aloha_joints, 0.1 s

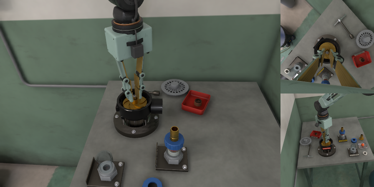R joints -36 63 66 0 51 -88, 830 590 938, -1 0 -100, 83 56 0, 21. Torso joints 257. Camera 941 -37 1426, -11 78 -61, 99 9 -6
[-0.633, 1.104, 1.147, 0.007, 0.893, -1.535, 0.12, 0.257]

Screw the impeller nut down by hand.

[-0.634, 1.102, 1.154, 0.002, 0.881, -1.907, 0.12, 0.257]
